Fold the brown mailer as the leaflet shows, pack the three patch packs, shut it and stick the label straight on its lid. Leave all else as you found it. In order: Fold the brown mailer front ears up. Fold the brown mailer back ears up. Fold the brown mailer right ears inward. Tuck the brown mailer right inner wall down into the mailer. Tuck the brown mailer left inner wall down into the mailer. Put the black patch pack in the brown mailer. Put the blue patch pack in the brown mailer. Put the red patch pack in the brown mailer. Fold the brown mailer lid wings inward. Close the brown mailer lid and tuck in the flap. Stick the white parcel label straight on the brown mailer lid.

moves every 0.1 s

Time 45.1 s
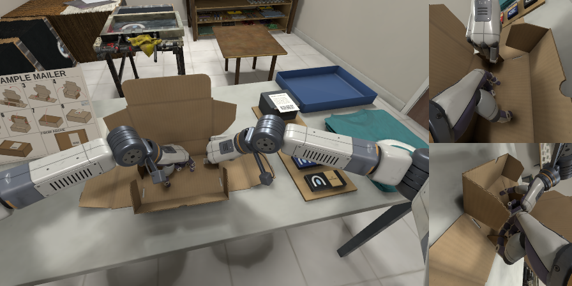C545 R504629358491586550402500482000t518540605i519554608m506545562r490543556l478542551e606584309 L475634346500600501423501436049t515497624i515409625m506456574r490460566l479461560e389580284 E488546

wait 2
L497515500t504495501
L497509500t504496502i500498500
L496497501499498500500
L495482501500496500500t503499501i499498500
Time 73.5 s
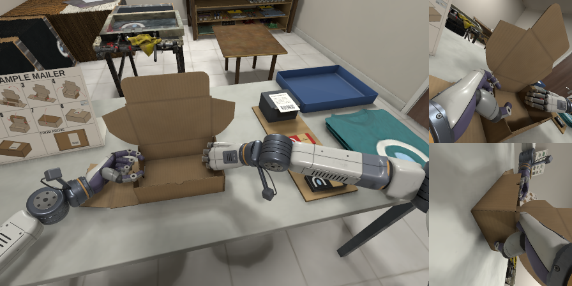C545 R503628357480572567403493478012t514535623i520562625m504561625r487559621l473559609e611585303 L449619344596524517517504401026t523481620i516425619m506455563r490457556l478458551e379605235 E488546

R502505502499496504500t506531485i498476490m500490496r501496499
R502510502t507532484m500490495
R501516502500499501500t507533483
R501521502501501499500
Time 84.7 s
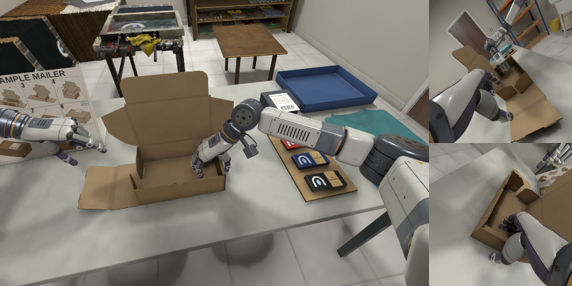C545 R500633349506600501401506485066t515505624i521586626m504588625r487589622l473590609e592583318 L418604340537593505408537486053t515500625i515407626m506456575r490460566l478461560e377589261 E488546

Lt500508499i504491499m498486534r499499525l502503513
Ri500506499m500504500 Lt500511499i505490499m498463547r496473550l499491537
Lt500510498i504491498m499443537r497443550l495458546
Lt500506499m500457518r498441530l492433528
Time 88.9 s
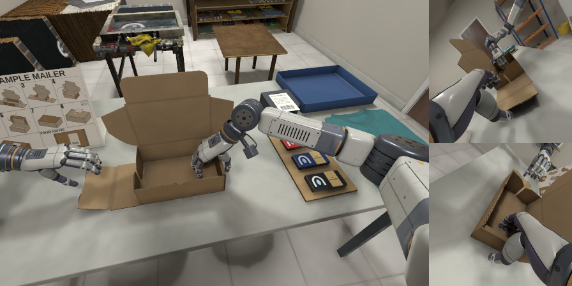C545 R500633349506600502401506485068t515505624i521588625m504588625r487589622l473590609e593583318 L410623337549587509415550483073t515496624i521409625m504407625r488407622l473406607e378597253 E488546

L517517505501500497500t500502500l500501501
L525508506e506507502
L527500507500500498500l500501500e504504503
L526491506500500497500
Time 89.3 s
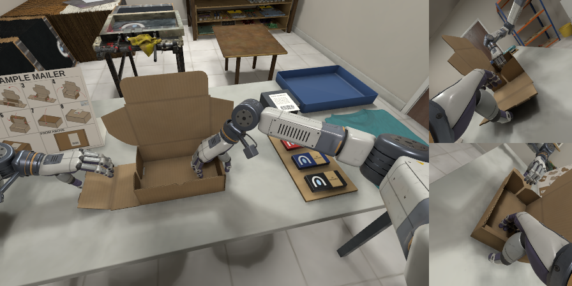C545 R500633349506600502401506485068t515505624i521588625m504588625r487589622l473590609e593583318 L418627338552585510417553484075t515499624i521408625m504408625r488408622l473408608e381601254 E488546

L525483506501500497500l500498499
Ri499499500m499512501 L522474506501500497500
L522468506501500496500t500499500
L524466506
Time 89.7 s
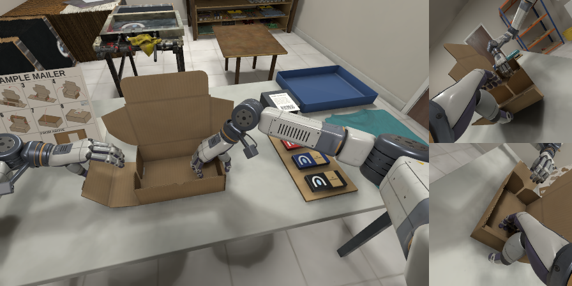C545 R500633349506600502401506485069t515505624i521587625m504591625r487589622l473590609e593583318 L428618340556582511419557484077t515500624i521408625m504408625r488408622l473410609e382601255 E488546

L527469506
Ri500501500m500508501 L532474507t500496501
L536479508t500495501
Rm500505501 L539485509e508500515
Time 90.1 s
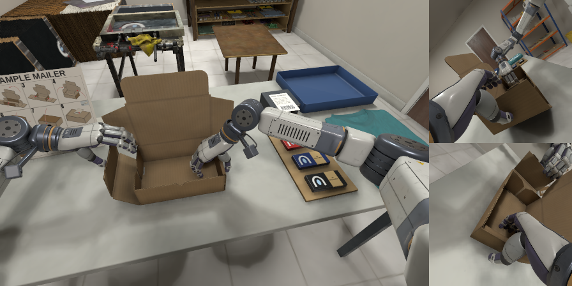C545 R500633349506600502401506485071t515505624i520587625m504594625r487589622l473590609e593583318 L440606342556582511419557485077t515500624i521408625m504408625r488408622l473410609e384600260 E488546

Rm499503502 L540491510t500495501l499497499e510501515
Rm499502502 L535497508t500496500
Ri501502500m499501502 L524500506t500499500i500501500r500503500l499499500
Ri501501500m499500501 L497498501500500499500t500496500i500504500m500502500
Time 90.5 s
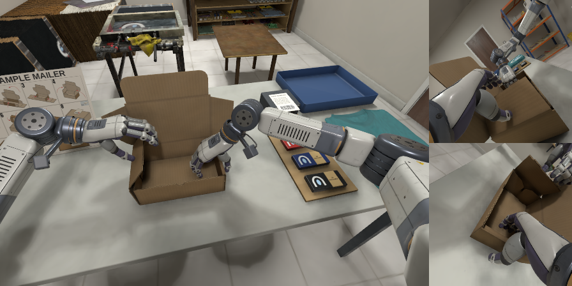C545 R500633349506600502401506485071t515504624i521588625m504594625r487589622l473590609e593583318 L454603345556582511419557485072t515496625i521408625m504408625r488408622l473409608e387601265 E488546

L470494496t501489500i500508500m500505500r499505500l500503501
Rm499499501 L451492492500500498500t501482499i500511500m500507500
Rt499501500m499498502 L448493491500500498500i500509500r500506500l500505501
Rm499497502 L450499492500500498500t500492499i500507500m500506500r500507500l500506500
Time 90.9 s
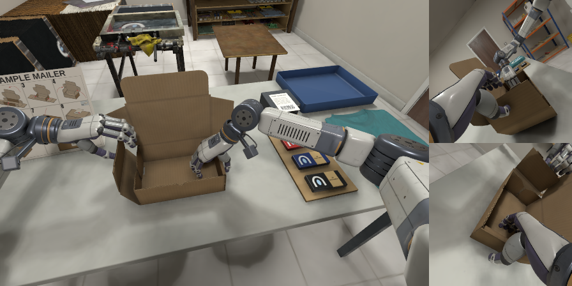C545 R500633349506600502401506485071t515504624i521589625m504593625r487589622l473590609e593583318 L439600342558581511421559485049t515481624i521419625m504415625r487413622l473412610e383598260 E488546

Ri499500500m499497502 L452504493t500506500i501500500r500505500l500503500e487492486
Rm499496502 L455510493500500499500i500499500r500503500l500502499e489493488
Rm500495502 L458514493500500499500t500504500i500501500m500504500r500504500l500503500e492495490
Rm500495501 L464521494500500498500t500495500i500503500m500501500e497501492
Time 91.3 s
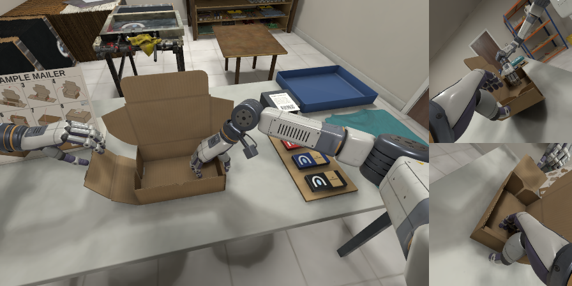C545 R500633349506600502401506485070t515505624i521589625m504592626r487589622l473590609e593583318 L420603339559580512422560485051t515486624i521420625m504419625r487419622l473417609e378596255 E488546

Rt500501501m500495501 L471527496500500497500t500496500i500504500m500504500r500504500l500504500e500504495
Rm500494501 L478534497500500497500t500498500i500501500m500501500r500503500l500504500
L484536498500501498500t500493500i500504500m500503500r500504500l500505500
Rm500498500r500497500l500498500 L494534500t500498500i500500501m500505500
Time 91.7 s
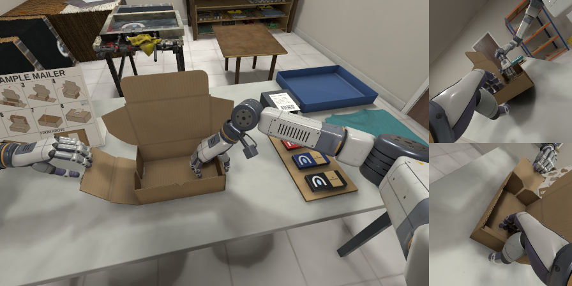C545 R500633349506600502401506485070t515505625i520589625m504592626r487589622l473590609e593583318 L410615337562577512424564485043t515481624i521424625m504422625r487424622l473422609e379598253 E488546

Rt501507500i500496500r500496500l500497500 L502529502t500496500i500503500m500502500r500503500
Rl500498500 L505522502t499501500m500504500
L504513502t500495499i500505499m500501500
Rt500504499i500496500m500495500r500498500l499501499 L503507502t501488498i500507499m500503500
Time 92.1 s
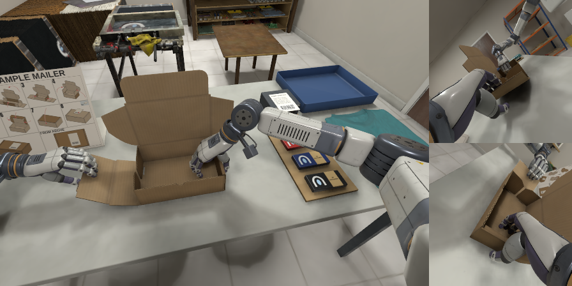C545 R500633349506600502401506485064t515510625i520586625m504593625r487585622l474584611e593583318 L411623337563577512424564486036t515478624i521427625m504426625r487427622l473424609e381601254 E488546

Rl499502499 Lt500501500i500501500m500501500
Rt500502500l499502498 Li500498500
Rt500504500i500494500m500493500r500498500l499502498
Rt500503500r500496500l499498498
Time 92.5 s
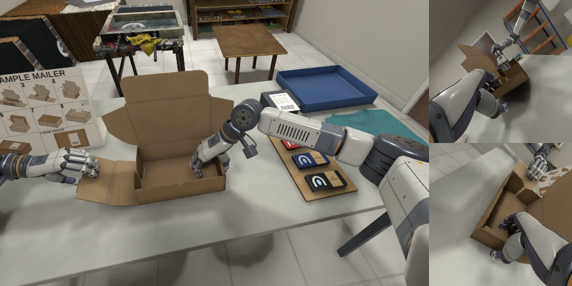C545 R500633349506600501401506485060t515513624i520586625m504589625r487583622l473584610e593583318 L412624337562577512424563486035t515478624i521428625m504427625r487427622l473424609e382601254 E488546

Rt500501500i500495500m500497500 Lt500502500m500499500r500499500
Rt500499500 L501499501500500501500
Rt500498500i501496500 L503498502t500503500i500498500m500498500r500498500l500498500
Rt500498500 L508496503499500501500m500498500r500498500
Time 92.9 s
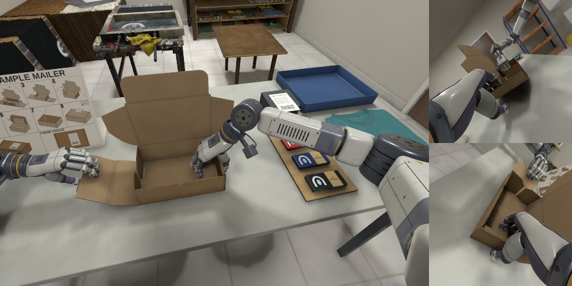C545 R500633349506600501401506485058t516513624i520586625m504585625r487580622l473581609e592583318 L412624337562578512423563486038t515480624i521427625m504426625r487426622l473424609e382601254 E488546

L513494504499500502500
Rt499499500 L519490505499500503500t500504500i500496500m500496500r500496500l500496500
Rm500501501 L523488506499499503500t500502500i500498500m500498500r500498500l500498500e498497500
Ri500497501 L527483506500500503500t500506500i500494500m500494500r500494500l500494500
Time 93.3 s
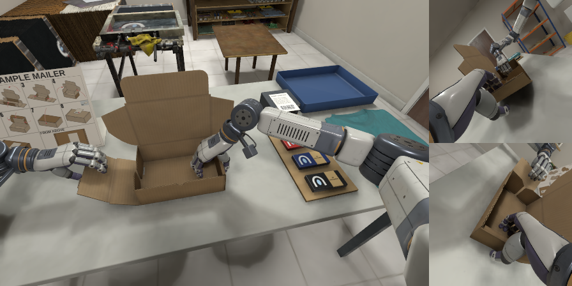C545 R500633349507600501401507485060t515511624i521586625m504585625r487580622l473581609e592583318 L419620339559580511421560485045t515483624i521423625m504423625r487422622l473420609e382601254 E488546

Rt500499500 L528477506500500503500t500502500i500499500m500499500r500499500l500498500
L530474507t500505500i500495500m500495500r500495500l500495500
L530476507
L534479508
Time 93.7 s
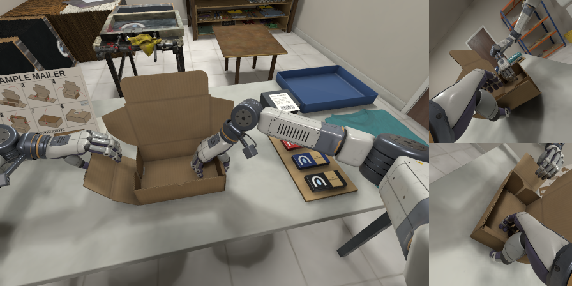C545 R500633349506600501401506485061t515510624i521586625m504586625r487580622l473581609e592583318 L431611341556582511420558485055t515488624i521419625m504418625r487418622l472415610e382600257 E488546

L537483508500500500500t500502500
L541488509
L542492510e511503515
L541498510t501500501e512504514
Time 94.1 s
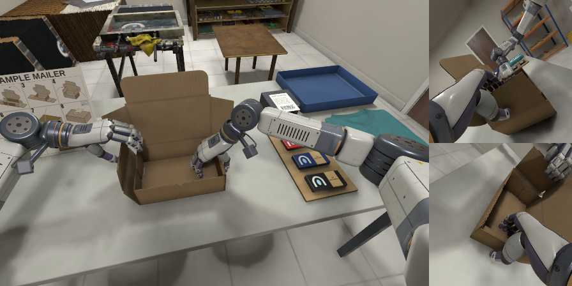C545 R500633349506600501401506485061t515510624i521586625m504585625r487580622l473581609e593583318 L446605344556582511419557485058t515490624i521418625m504417625r487417622l472414610e386601262 E488546

L537504508t501499501e512505512
L530506507
L521506505t501498500
L508505502t500496500i500502500m500501500
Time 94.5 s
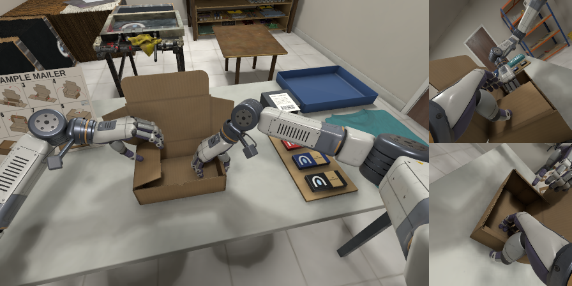C545 R500633350506600501401507485060t515510624i521586625m504585625r487580622l473581609e593583318 L458605346556582511419557485061t515493625i521418625m504417625r487417622l472414610e390602267 E488546

L493501500t500490500i500506500m500503500l500501500
L478495497t500484499i500509500m500505500
L466490495t501484498i500508499m500505499r500501500l500501500
L456486493500500498500t499505500i500496500m500499500
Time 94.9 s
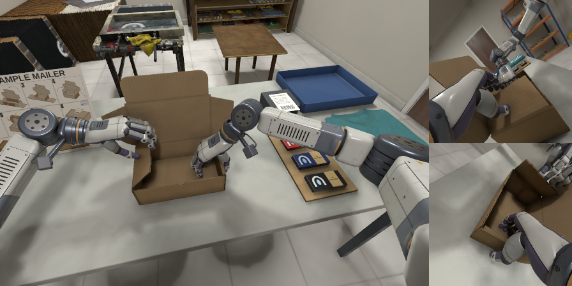C545 R500633349506600501401506485061t515510624i521586625m504586625r487580622l473581609e592583318 L452603345556582511419557485040t515478624i521426625m504422625r487417622l472415610e387601264 E488546

L451484492t499508500i500496500m500501500r500505500l500503500
L447487491500500498500t499512501i500494501m500498501r500502500l500502500
L447492490t500503500i500500501m500501500r500503500l500503500e483487486
L445498490500500499500t500499500r500501500e484488486
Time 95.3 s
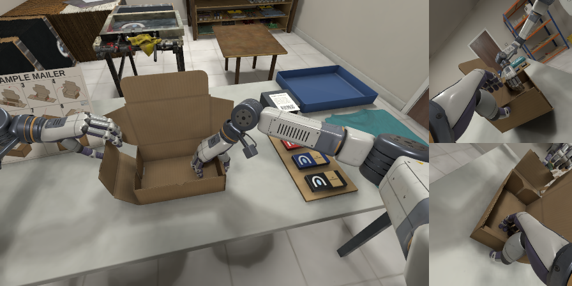C545 R500633349506600501401506485061t515510624i521586625m504586625r487580622l473581609e592583318 L431598341558580511421559485052t515488624i521420625m504421625r487420622l472418610e380597258 E488546

L445502491500500498500i500501500l500499500e487489488
L446509491t501496500i500502499r500502500l500502500
L450517492500500498500t501490499i500505499m500503500r500504500l500504500
L459529493500500497500t500498500i500501500m499500500
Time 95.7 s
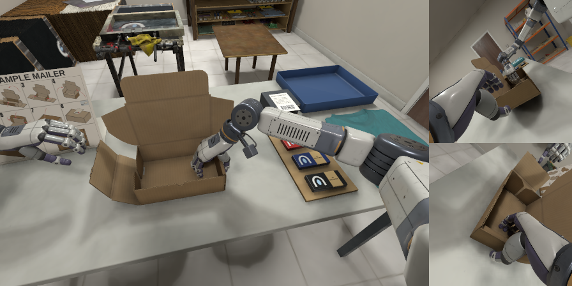C545 R500633349506600501401506485061t515510624i521586625m504586625r487580622l473581609e593583318 L410601337561579512423562485045t515483624i521423625m504422625r487422622l472421610e376593254 E488546

L472541496500500497500t500493499i500505500m500502500r500504500l500504500
L489544499500501498500t500500501i500502500m500504500
L503537502t500494500i500503500m500502500
L509527503t500500501m500503500
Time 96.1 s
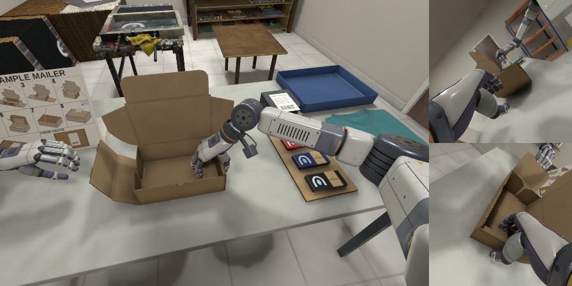C545 R500633349506600501401506485061t515510624i521586625m504585625r487580622l473581609e593583318 L403616335564576512425565486037t515479624i521427625m504426625r487426622l472424610e379597254 E488546

L509518503t500494499i500504500m500501500
L506509502t500502500i500500501
L503504502i500499500m500501500
hold
